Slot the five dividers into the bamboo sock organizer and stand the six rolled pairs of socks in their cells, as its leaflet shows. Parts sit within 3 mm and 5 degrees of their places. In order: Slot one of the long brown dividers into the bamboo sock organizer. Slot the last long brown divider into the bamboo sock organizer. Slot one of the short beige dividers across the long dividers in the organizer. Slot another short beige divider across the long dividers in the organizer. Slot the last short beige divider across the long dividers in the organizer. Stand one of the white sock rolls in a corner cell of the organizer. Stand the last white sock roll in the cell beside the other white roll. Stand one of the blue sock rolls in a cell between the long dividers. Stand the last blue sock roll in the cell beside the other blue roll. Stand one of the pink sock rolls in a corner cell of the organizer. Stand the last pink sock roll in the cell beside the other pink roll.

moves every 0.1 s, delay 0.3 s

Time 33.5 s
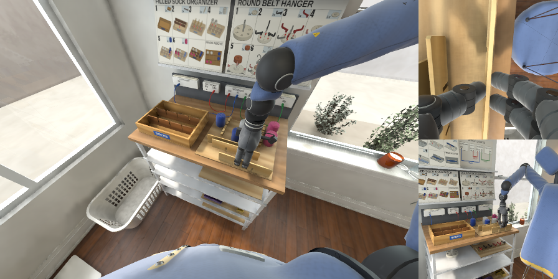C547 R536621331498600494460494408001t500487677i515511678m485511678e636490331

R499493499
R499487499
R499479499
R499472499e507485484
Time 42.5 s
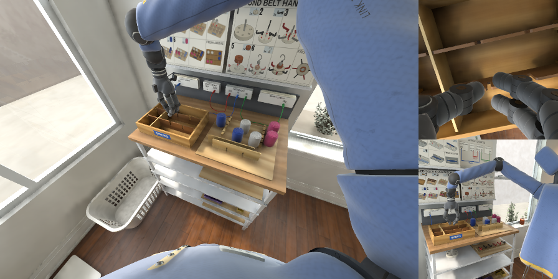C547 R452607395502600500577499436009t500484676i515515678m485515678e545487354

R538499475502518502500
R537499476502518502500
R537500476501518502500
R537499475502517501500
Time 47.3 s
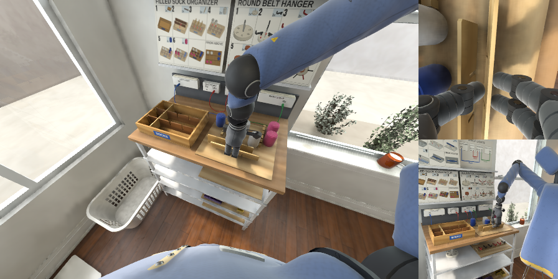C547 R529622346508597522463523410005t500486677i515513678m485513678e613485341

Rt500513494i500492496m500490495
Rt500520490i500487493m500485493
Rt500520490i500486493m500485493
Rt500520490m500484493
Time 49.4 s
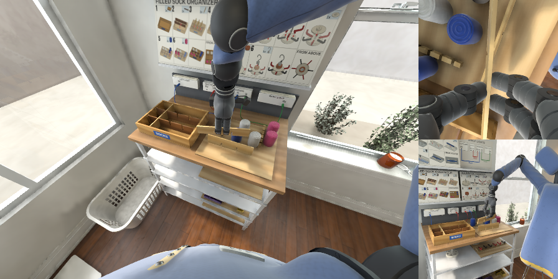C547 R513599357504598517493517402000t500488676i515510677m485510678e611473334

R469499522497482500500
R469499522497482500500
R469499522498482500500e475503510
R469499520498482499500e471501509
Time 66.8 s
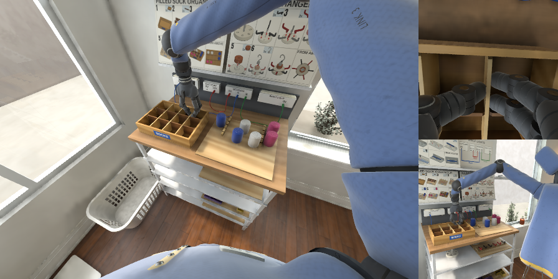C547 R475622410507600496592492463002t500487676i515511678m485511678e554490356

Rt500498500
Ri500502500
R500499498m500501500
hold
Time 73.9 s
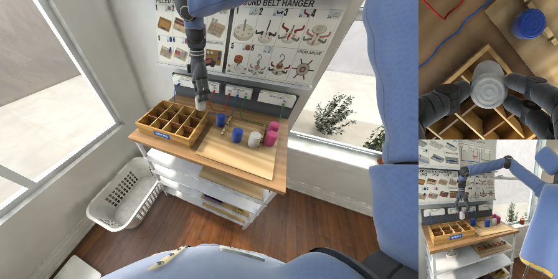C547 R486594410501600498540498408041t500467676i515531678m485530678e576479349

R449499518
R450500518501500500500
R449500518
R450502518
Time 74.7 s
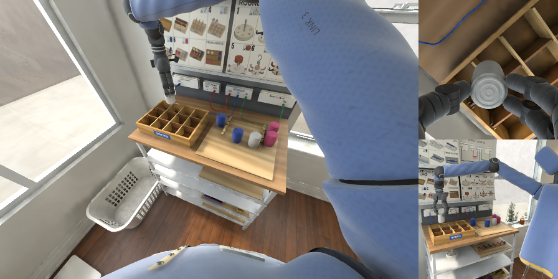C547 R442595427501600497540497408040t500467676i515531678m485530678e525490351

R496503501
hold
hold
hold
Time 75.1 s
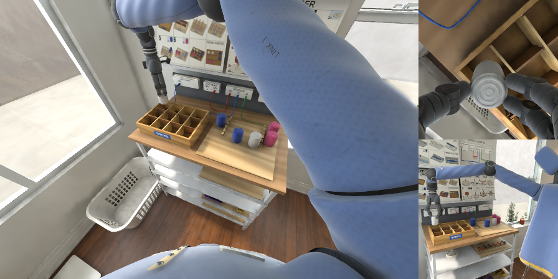C547 R432598430501600498540498408040t500467676i515530678m485530678e509498349

hold
R501499499
R502500499
hold
hold
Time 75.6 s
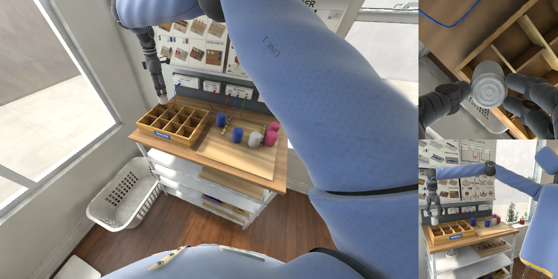C547 R432598430501600498540498408040t500467676i515530678m485530678e509498349

hold
R500503499
R499508499
R499517499
R499523499
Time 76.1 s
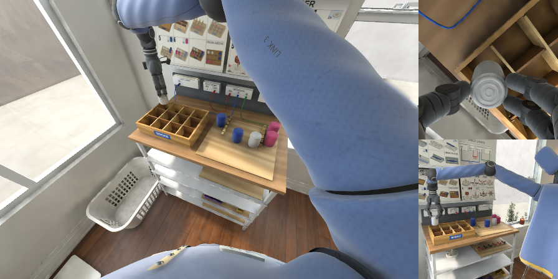C547 R433598430501600498540498408040t500467676i515530678m485530678e509498350

R500526499
R500524499
R500518498
R500512498t500505499m500498500
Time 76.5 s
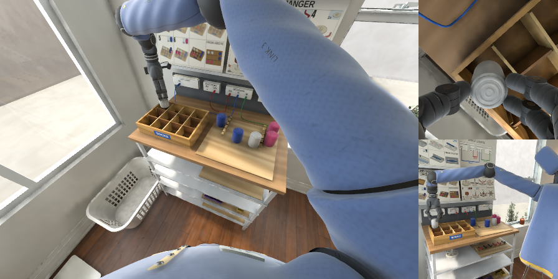C547 R432605431501600498540498408040t500467676i515530678m485530678e510502352

R501509499
R501506500
R501503499
hold
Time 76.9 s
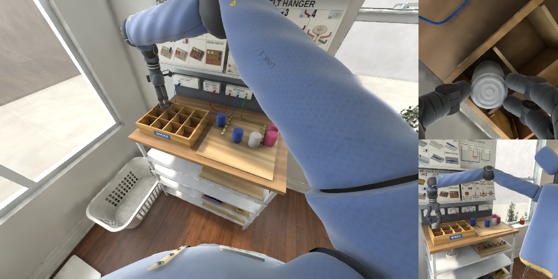C547 R432615430501600498540498408040t500468676i515530678m485530678e511507354

hold
hold
Rt500502499i500498500m500498500
R500499499t500499500i500499500m500500501
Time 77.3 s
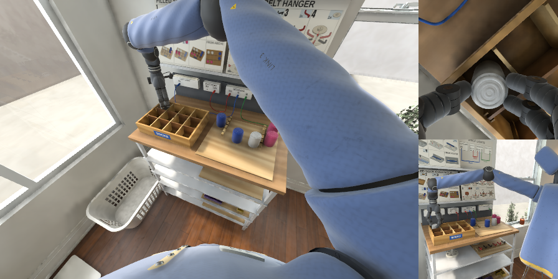C547 R432616431501600498540498408040t500468676i515531678m485530678e511508355

Rt500498500i500502500m500502500
Rt500497500i500503500m500503500
Ri500503500m500503500
Rm500502500
R500498499m500502500
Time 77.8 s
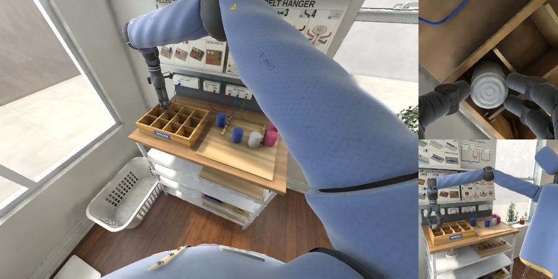C547 R432616431501600498540498408043t500466676i515532678m485532678e511508355

hold
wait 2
R501493498t500496500i500504500m500504500
R502487497e498494497
R509480494e507486497
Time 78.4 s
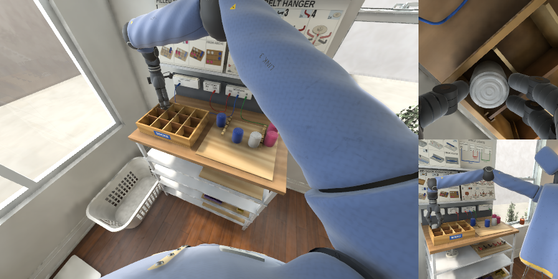C547 R432616431501600498540498408047t500465676i515534678m485535678e511508354

R517477489t500498500i500502500
R530479483
R540486478
R545493475
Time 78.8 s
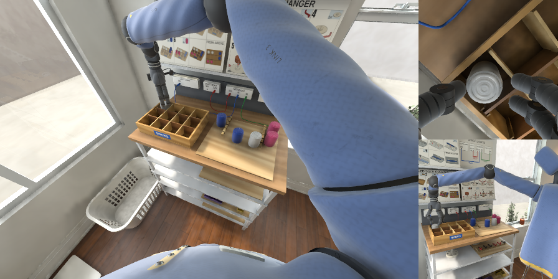C547 R435610429501600499540498408054t500461676i515538678m485538678e513503353

R547497474
R546499474
R546499473e553490500
R545499473499500500500e550490497
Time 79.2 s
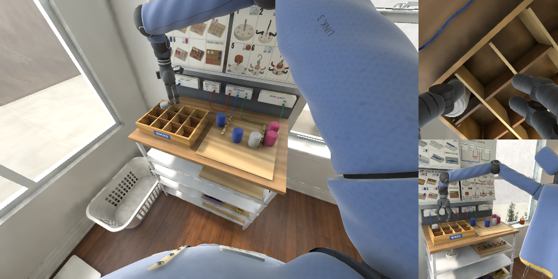C547 R452605420500600499540499408056t500460676i515538678m485538678e535493355

R545499474
R546499474
R545499474
R545499474
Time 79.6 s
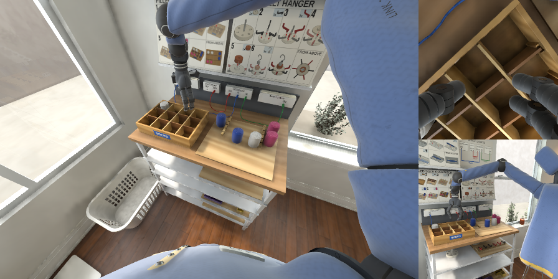C547 R472606409500600500539500408056t500460676i515538678m485538678e560487355

R544499474e545496489
R545499474500500499500e545495486
R545499474e545498485
R546500474e546500484
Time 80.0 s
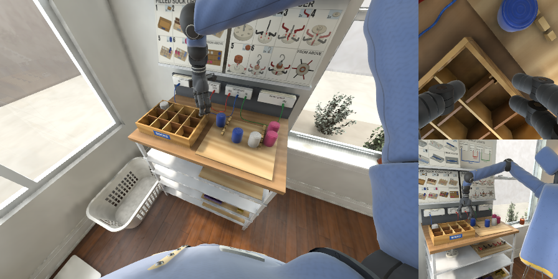C547 R492606398500600499539500408056t500460676i515538678m485538678e583485351

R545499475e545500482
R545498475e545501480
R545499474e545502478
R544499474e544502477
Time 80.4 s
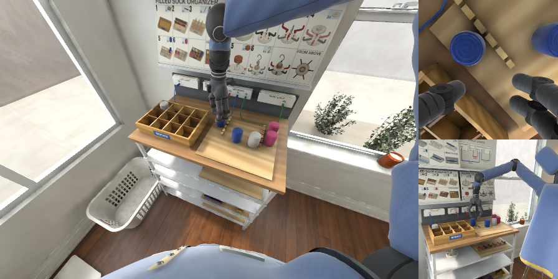C547 R512606387500600500539500408056t500460676i515538678m485538678e604483344

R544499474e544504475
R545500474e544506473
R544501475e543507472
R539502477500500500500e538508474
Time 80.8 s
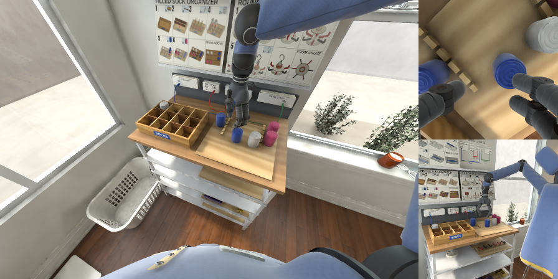C547 R532606377500600500539500408056t500460676i515538678m485538678e624483334

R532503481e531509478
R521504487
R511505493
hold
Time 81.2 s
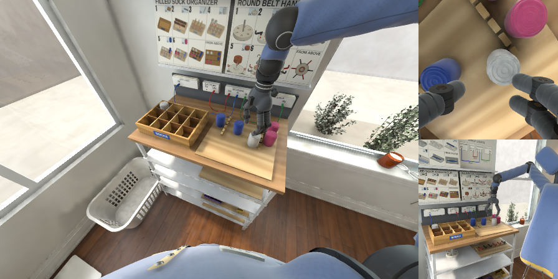C547 R551607367499600501539501408056t500460676i515538678m485538678e642486322

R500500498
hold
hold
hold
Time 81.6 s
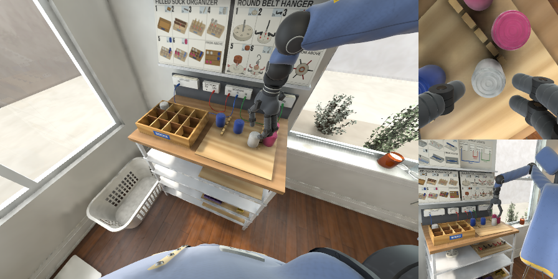C547 R556609364499600500539500408056t500460676i515538678m485538678e648488318

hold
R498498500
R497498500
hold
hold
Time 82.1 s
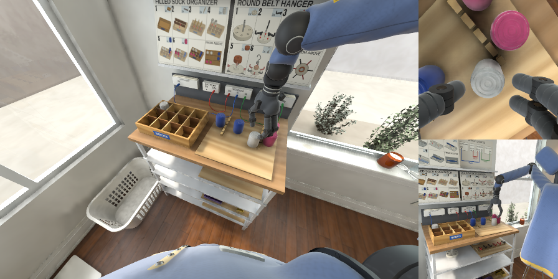C547 R556609364500600500539500408056t500460676i515538678m485538678e648488318

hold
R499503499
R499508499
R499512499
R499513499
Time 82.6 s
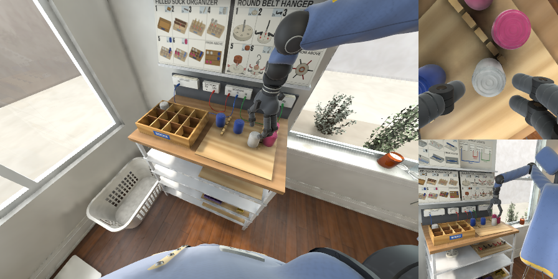C547 R555609364500600500539500408056t500460676i515538678m485538678e648488318

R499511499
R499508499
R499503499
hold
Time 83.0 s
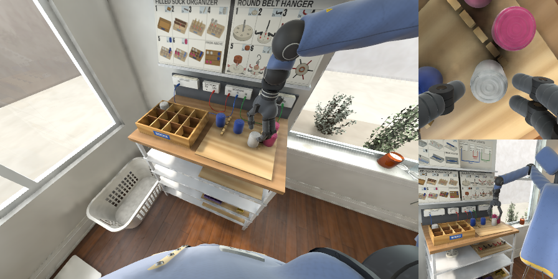C547 R555614364500600500539500408056t500460676i515538678m485538678e648491320

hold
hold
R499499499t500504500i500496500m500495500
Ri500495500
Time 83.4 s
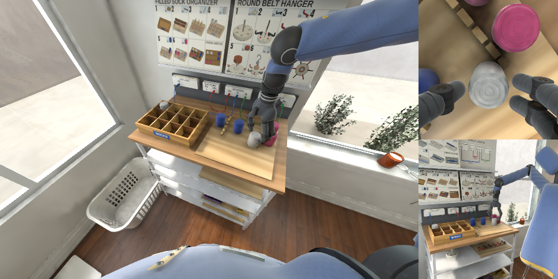C547 R555616364500600500539500408056t500460676i515538678m485538678e648492321

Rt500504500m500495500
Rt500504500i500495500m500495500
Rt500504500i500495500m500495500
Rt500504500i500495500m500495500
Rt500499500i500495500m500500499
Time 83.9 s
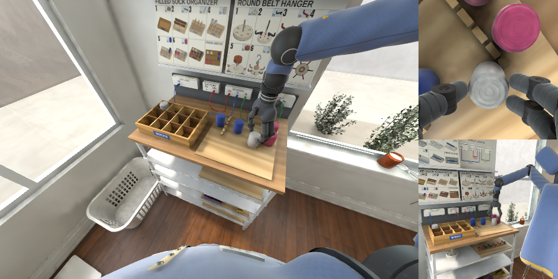C547 R555616364500600500539500408047t500464676i515534678m485533678e648492321

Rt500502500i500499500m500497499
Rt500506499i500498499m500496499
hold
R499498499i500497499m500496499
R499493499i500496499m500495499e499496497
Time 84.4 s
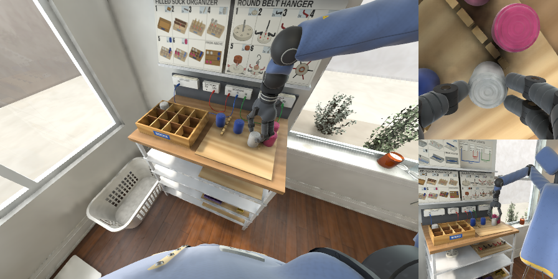C547 R555616364500600500539500408043t500465677i515530678m485531678e648492321

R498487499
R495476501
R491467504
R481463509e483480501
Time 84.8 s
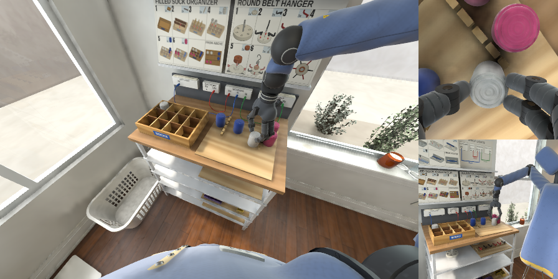C547 R555615364500600500539500408040t500467677i515530678m485530678e648491321

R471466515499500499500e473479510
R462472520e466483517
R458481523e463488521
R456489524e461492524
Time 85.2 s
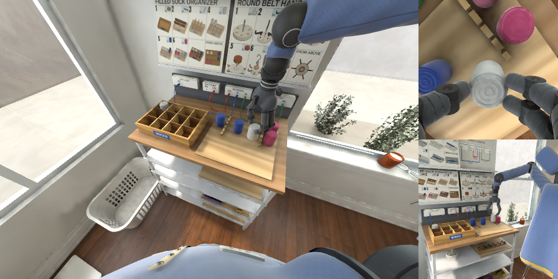C547 R551603367500600500539500408040t500467677i515530678m485529678e644484319

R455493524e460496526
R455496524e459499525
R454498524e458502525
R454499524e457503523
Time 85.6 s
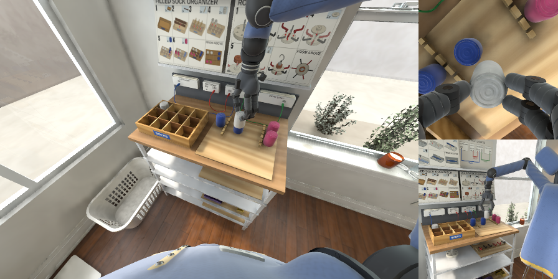C547 R534594377501600499539499408040t500467677i515529678m485529678e626477328

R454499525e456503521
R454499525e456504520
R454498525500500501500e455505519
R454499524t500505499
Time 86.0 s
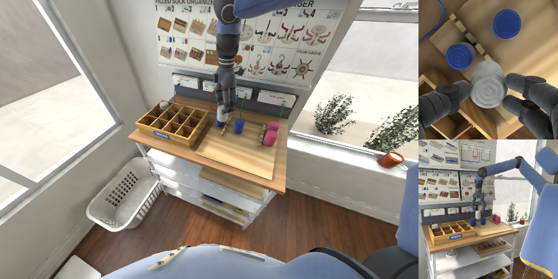C547 R514594387501600499540498408039t500467677i515529678m485529678e607476339

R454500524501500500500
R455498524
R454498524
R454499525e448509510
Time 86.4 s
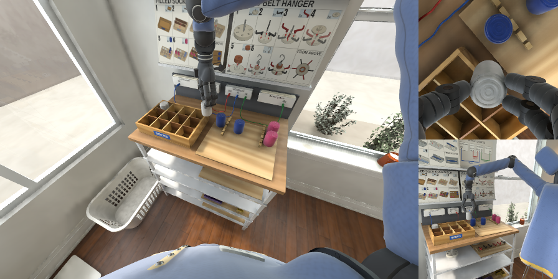C547 R494594399500600498539498408039t500467677i515529678m485529678e586478346

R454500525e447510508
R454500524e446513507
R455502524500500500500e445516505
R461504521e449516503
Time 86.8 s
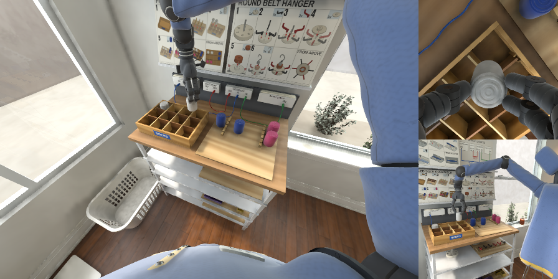C547 R475594410501600498539497408039t500468677i515529678m485529678e564480351

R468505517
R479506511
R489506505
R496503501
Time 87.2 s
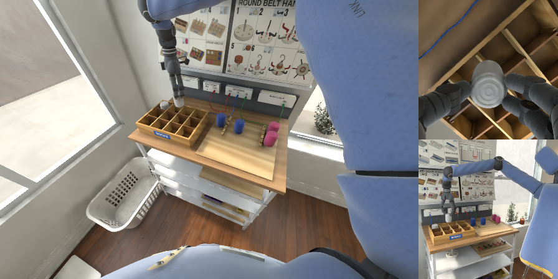C547 R456595420501600497539496408039t500468677i515529678m485529678e540486352

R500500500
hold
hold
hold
